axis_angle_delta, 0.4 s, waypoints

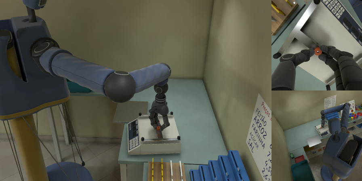R 582 -538 125, 0 0 -100, -22 97 0, 12, tips 0 -18 175, 15 18 177, -15 16 177. Base. Camera -79 -1553 1048, 39 78 -49, 89 -45 -1

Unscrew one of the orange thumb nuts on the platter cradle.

position: 0.1 0.1 0.0; rotation: 0.01 0.00 1.00 24.3; gripper: 0.0; thumb: 0.0 1.3 -0.5; index: 0.0 -1.1 -0.3; middle: 0.0 -0.9 -0.4
base: 0.0 0.0 0.0
